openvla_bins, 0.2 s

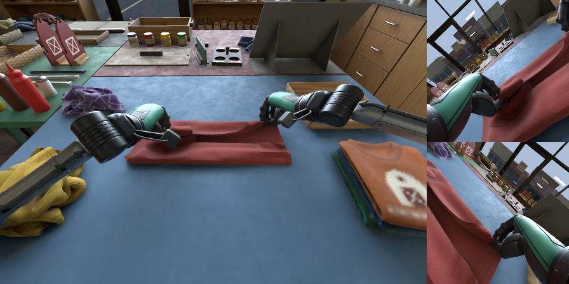R 164 -64 551, -13 45 88, -40 -84 37, 0, tips 16 43 122, 21 57 125, 5 56 124, -13 54 122, -28 56 110. L -136 -25 496, 6 39 92, -11 92 -39, 0, tips 16 -43 122, 21 -59 125, 4 -58 124, -13 -56 122, -28 -59 109. Base. Head 0 30. Camera 378, 0 -70 -71

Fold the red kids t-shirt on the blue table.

128 129 127 116 133 124 81 127 114 130 129 139 129 128 135 128 128 139 128 128 135 127 128 130 128 113 127 129 86 127 141 130 128 119 129 128 121 129 128 121 127 127 120 128 128 128 128 128 128
